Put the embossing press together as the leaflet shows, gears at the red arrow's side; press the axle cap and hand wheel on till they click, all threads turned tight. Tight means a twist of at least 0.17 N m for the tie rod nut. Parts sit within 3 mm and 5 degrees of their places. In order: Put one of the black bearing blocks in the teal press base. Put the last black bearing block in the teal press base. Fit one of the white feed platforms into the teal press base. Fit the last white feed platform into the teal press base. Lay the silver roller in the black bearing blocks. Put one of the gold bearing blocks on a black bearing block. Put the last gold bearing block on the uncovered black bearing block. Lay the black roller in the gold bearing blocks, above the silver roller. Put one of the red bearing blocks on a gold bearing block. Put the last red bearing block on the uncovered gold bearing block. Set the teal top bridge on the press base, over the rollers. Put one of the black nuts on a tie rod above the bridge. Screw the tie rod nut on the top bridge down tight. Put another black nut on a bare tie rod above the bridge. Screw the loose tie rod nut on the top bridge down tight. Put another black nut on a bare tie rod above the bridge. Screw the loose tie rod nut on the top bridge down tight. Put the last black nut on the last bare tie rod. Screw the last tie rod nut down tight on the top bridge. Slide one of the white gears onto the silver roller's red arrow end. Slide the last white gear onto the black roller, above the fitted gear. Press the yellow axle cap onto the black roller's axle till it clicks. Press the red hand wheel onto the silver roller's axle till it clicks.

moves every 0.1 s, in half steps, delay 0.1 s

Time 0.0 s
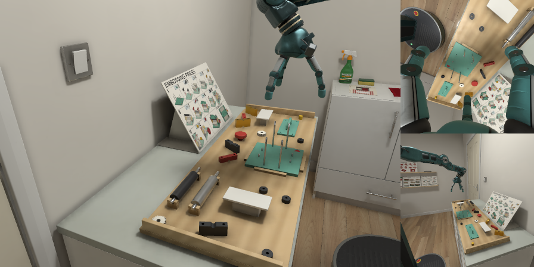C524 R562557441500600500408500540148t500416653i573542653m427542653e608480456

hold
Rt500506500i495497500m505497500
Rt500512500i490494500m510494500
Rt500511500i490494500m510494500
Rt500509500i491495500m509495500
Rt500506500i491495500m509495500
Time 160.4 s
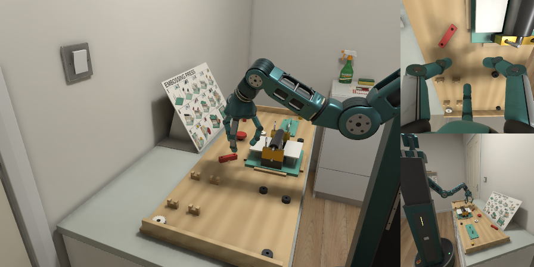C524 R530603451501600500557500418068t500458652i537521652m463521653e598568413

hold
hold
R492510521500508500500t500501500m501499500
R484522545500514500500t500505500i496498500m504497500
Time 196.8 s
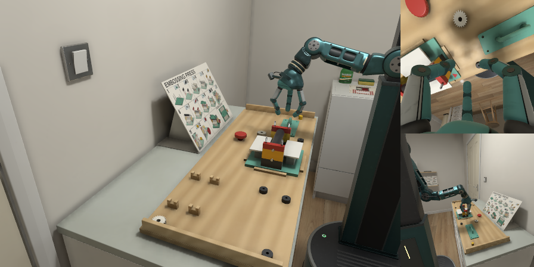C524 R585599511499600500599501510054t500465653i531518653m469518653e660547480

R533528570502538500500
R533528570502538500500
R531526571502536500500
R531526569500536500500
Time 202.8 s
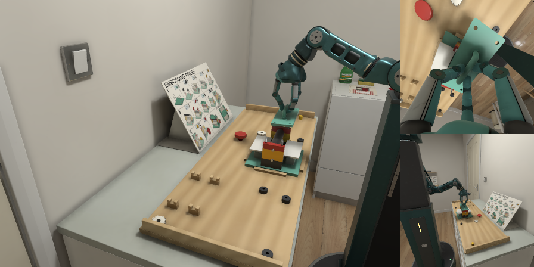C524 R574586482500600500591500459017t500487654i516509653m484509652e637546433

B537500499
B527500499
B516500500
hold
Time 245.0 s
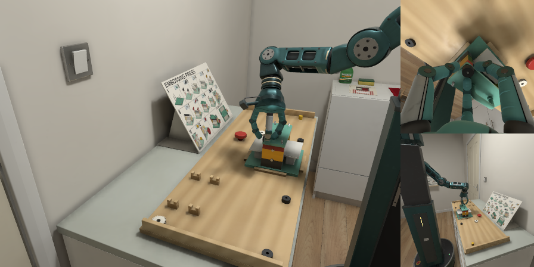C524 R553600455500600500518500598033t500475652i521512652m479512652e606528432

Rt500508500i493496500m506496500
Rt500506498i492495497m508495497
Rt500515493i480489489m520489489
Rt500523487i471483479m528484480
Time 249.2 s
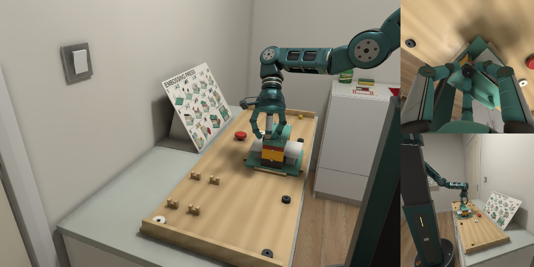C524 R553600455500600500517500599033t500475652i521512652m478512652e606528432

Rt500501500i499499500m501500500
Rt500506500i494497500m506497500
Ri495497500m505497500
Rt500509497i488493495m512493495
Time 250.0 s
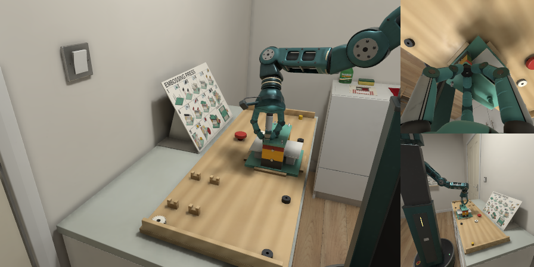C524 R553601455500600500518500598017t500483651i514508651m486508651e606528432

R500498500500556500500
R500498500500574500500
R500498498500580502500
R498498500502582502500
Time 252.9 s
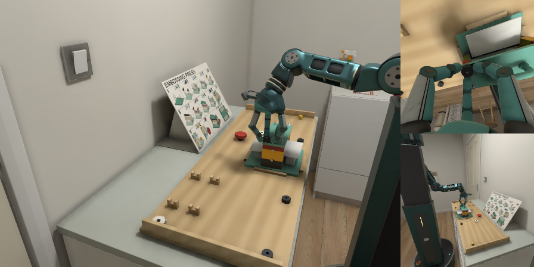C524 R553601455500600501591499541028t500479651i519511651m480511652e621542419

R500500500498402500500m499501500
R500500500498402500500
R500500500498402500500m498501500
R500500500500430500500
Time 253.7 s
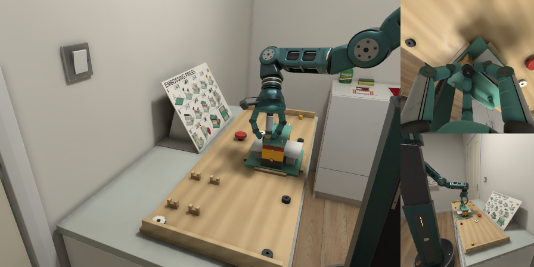C524 R553600455500600500517500599030t500478651i520512651m479512652e606528432

Rt500504501i496498501m504498501
Rt500508501i492495501m508495501
Rt500505498i494496497m506496497
Rt500515493i481489489m519489489
Rt500521488i474485482m525485482
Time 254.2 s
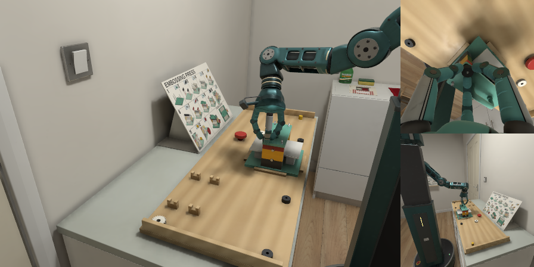C524 R553600455500600500517500598020t500482652i516509652m484509652e606528432

R500498500500502500500t500524486i470483478m529483479
R502498500500524500500t500522488i473484481m527484481
R502498502500556500500t500524485i470483477m531482476
R502498500500576500500t500525485i469482476m532482476
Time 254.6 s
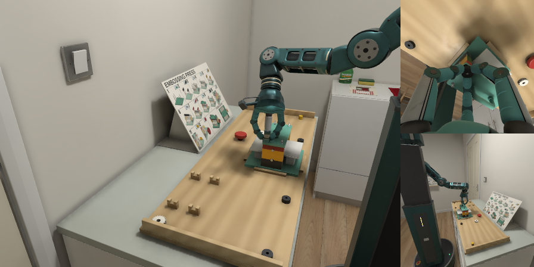C524 R552601455500600500530500595016t500484651i514508651m485509651e609531430

R502498500500582500500
R500498498500582502500t500526484i470483477m530482477
R498498500502582500500t500526484i469482476m529483478
R500500504502582500500
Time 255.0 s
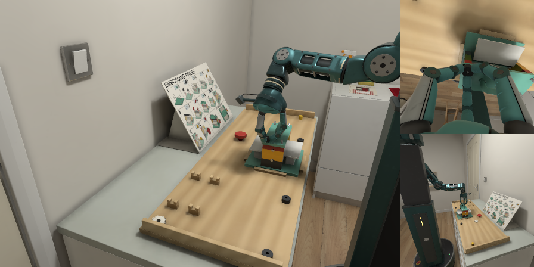C524 R553601455500600500579500562016t500485651i516509651m487507650e618539423

R500500504502582500500
R502500504500582500500i467480474
R504500498500582500500m531482476
R502500496502558502500t500523485i470482476m533481475
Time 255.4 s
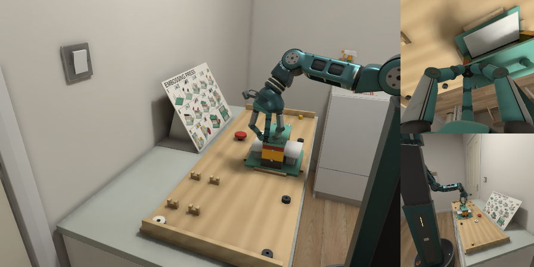C524 R552600456501600500599499514016t500485650i514508651m484509651e622543418

R498502498502526502500t500526484i472483477
hold
Ri469481476m530483477
Rt500522487i471482478m527484480
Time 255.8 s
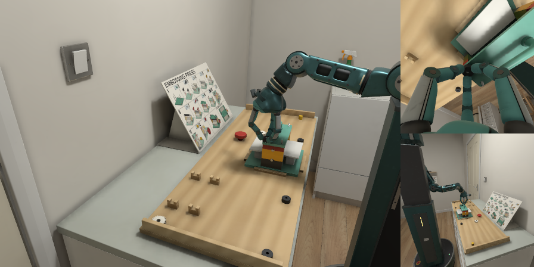C524 R552600455499600500599500488016t500485650i515509651m486508651e624544415

Rt500510495i485491492m513492492
Rt500499500i500500501m501500500
Rt500499500i501500500m499500500
Rt500499500i501501500m499501500
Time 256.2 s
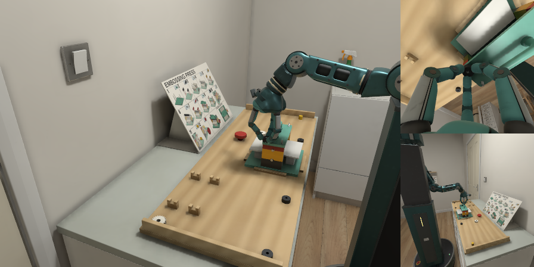C524 R552600455500600500599500488019t500483651i516509652m485509651e624544415

Rt500499499i501501499m499501499
Rt500497500i503502500m498501500
Rt500497500m498501500
Rt500497500i502501500m498501500
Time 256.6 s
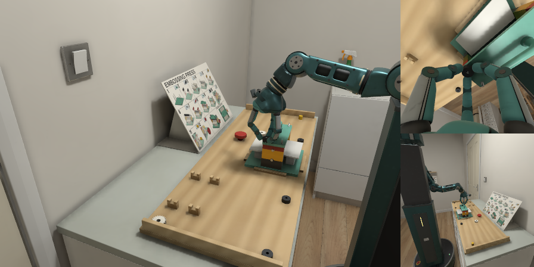C524 R552601455500600500599500487022t500481651i518510651m483510651e624544415

Rt500499500
R500498500500498500500
R500500500500470498500t500499501i501501501m498501501
R500500500500430498500t500497501m497501501
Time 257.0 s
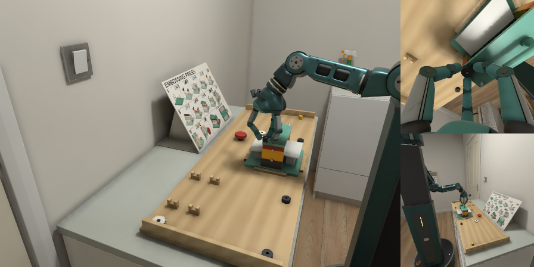C524 R553601455501600500600499497027t500479651i520511652m481511651e623544416

R500500500500406500500t500497501i502501501
R500500500500400502500
R500500502498400500500
R500500502498402500500
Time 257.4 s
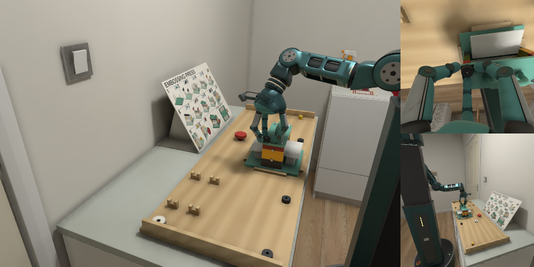C524 R553601455500600501576499565031t500476652i521512652m480512652e617538424

R500500500498400500500
R498500500500402500500m499501501
R498500500500430500500
R500498500498472500500m498501501
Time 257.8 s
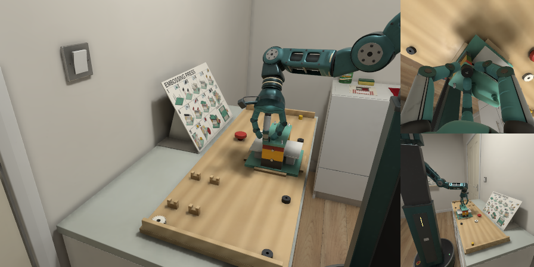C524 R553601455500600500520500598032t500476652i521512652m480512652e607529431

hold
R500500504500500500500
hold
Rt500500501i499500500m499500501
Rt500505500i494497500m505497500
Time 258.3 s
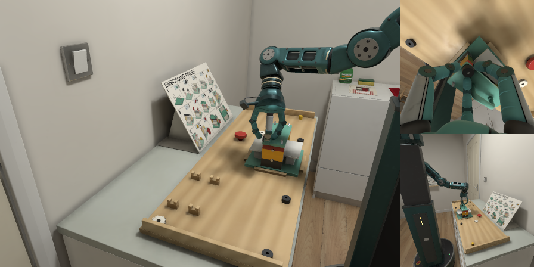C524 R553600455500600500517500598032t500476652i521512652m479512652e606528432

Rt500508500i493496500m506496500
Rt500508497i489493495m512493495
Rt500518491i477487486m523487486
R500500500t500526484i468481475m533481475
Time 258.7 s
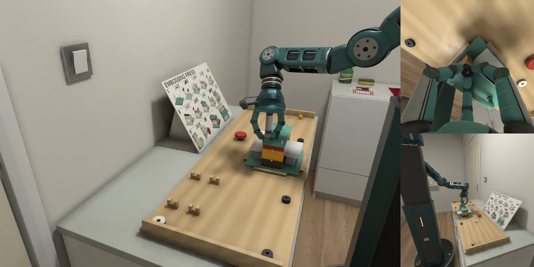C524 R553601455500600500518500598018t500482651i515509651m485509651e606528432

Rt500526484i468481475m532481475
R500498500502524500500t500525485
R498498502502558500500
R500498502500576500500
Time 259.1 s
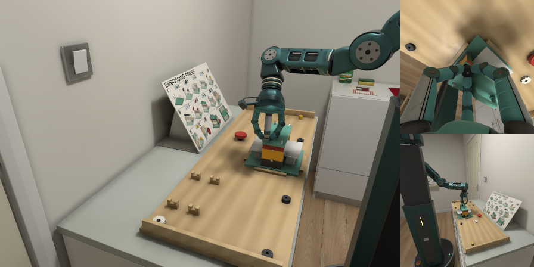C524 R552601455500600501537499593016t500484650i513508651m485509651e609532430

R502498500498580500500i470482476
R504498498500582500500
R504498496500582500500
R502500496500582502500i471484478m534480473
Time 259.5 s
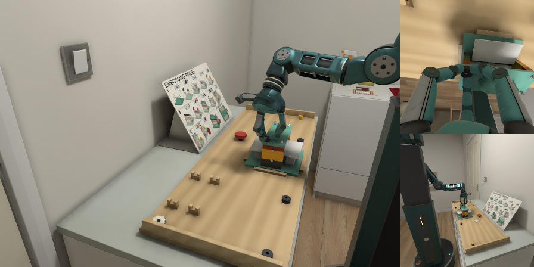C524 R553600456501600500583499556016t500482651i512507650m486508651e618539423

R498500496502582502500m531481475
R498500500502584500500t500526484i469482476m530482475
R500502502500582500500
R502502498500558500500t500523486i468481474m532481474
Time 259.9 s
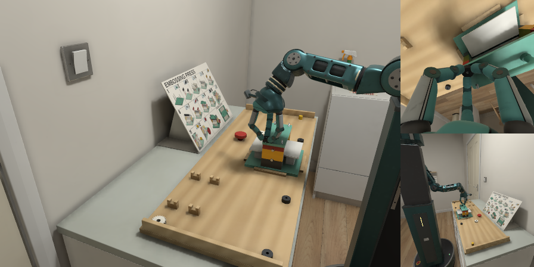C524 R552600456500600500600500506016t500486650i514508651m484509652e622543418

R502502496500526500500
Ri470482475m534480472
Ri473484478m532482475
R496510498500502498500i473484478
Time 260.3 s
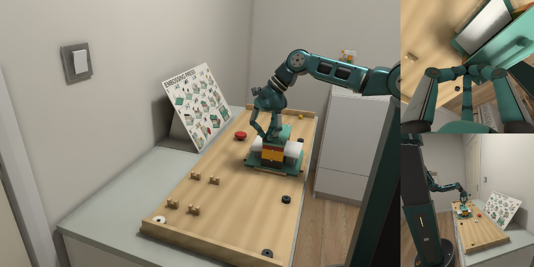C524 R553599456499600500599501488009t500488649i510506649m488507650e624544415

Rt500515491i478487483m525486482
Rt500502499i493496495m510494494
Rt500489503i508505502m494504501
Rt500485504i513507503m489506502
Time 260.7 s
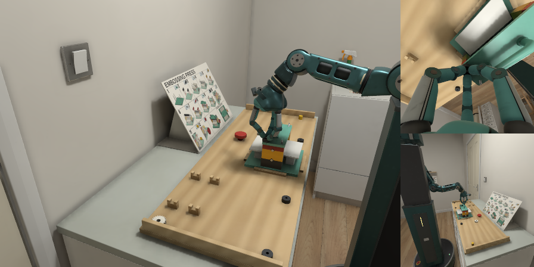C524 R553599456499600500599501488009t500488648i511506649m488507650e624544415

Rt500483505i515509504m487507503
Rt500487504m488507503
Rt500497501i503502501m496502501
Rt500502499m501500500
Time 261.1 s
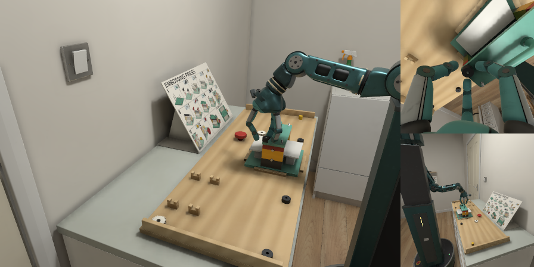C524 R552600455500600500599500487040t500471653i524514652m475514653e624544415

R502492498t500503499
R502484498
R500484500i499500500
hold
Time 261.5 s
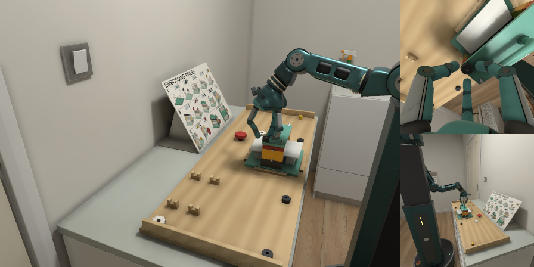C524 R553598455500600500599500488037t500473652i523514653m477513652e624544415

hold
hold
R500500500500458500500
R500500500500416500500
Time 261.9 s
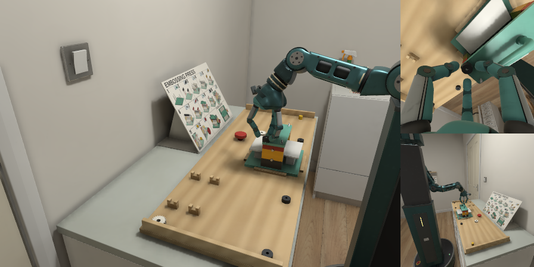C524 R553598455500600500600500500036t500473652i523513653m477513652e623544416

R500500502500402500500
R500500502500400500500
R498500502500400500500
R498500500498400500500
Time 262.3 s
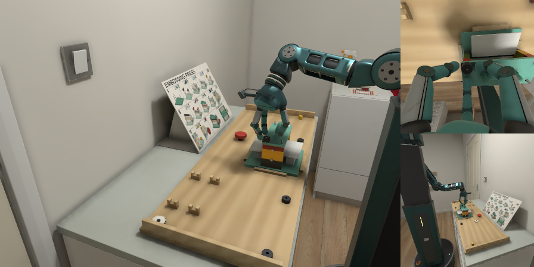C524 R553598455500600501573499569036t500473652i523513653m477513652e616538424

R500498500498400500500
R500500500500408500500
R500510500500444500500
R500518500
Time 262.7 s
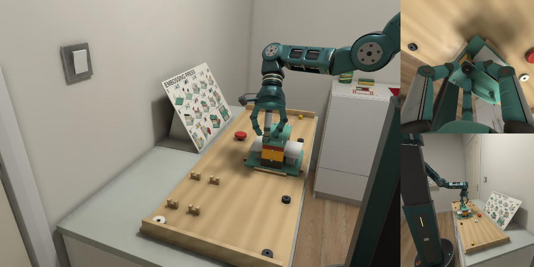C524 R553599455500600500519500598036t500473652i523513653m477513652e607529431

R500514500500498500500
R500506500500500500500
hold
R500502504
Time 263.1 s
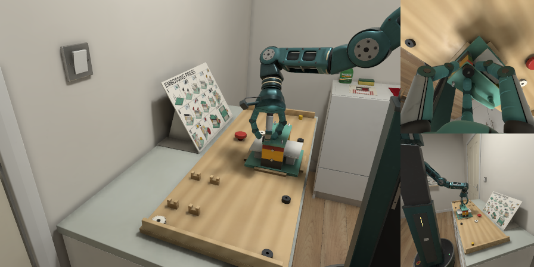C524 R553600455500600500518500598036t500473652i523513653m478513652e606528432

hold
Rt500503500i497498500m501499501
Rt500508500i492496500m506496501
Ri495497500m505497500
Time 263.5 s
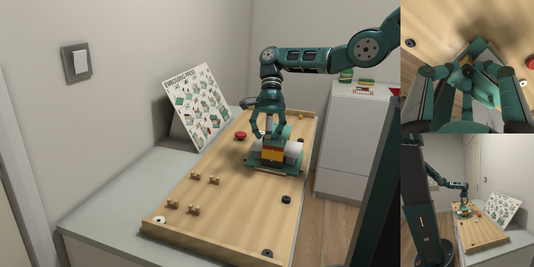C524 R553600455500600500518500598033t500475652i522513653m478513652e606528432

Rt500508497i490494495m511494495
Rt500517491i478487486m523487486
Rt500525485i468481476m531482477
R498498500500504500500t500525485i467481475m531482476
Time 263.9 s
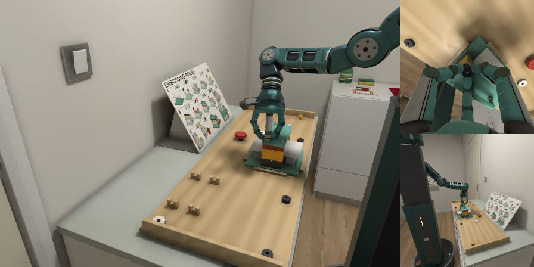C524 R553601455500600500518500598017t500483650i515509651m486508650e606528432

R498498500500534500500
R498498502500564500500m530483477
R500498502502576502500
R500498504502580502500t500523486
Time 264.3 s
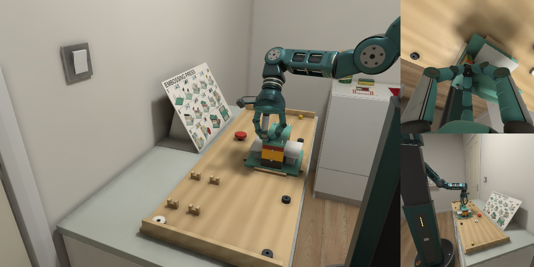C524 R553601455500600500553500585016t500485650i515509651m486508650e612534428

R500500504500584500500
R504500498498584500500
R504500496500582502500i471483477m532482475
R498500496502582500500
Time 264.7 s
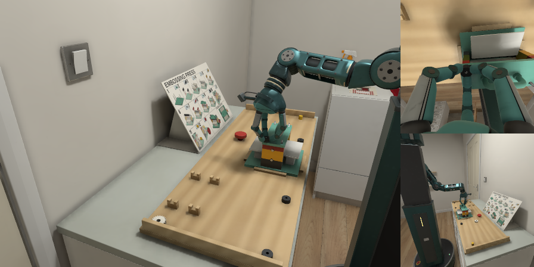C524 R553600455500600499592500539016t500482651i514508651m487508650e620541421

R498502500502584498500t500527484m529483477
R500502502500578500500t500525485i467481475
R502502498500548502500
Rt500523486i469482476m532481475
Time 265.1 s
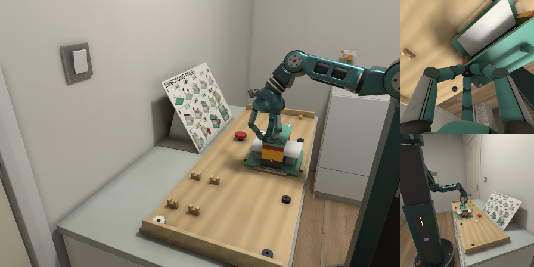C524 R553600456500600499600500490016t500484651i513508651m485509651e624544415

R500502498502506500500
Rt500525485i471483477
hold
Rt500520489i477487484m524486484
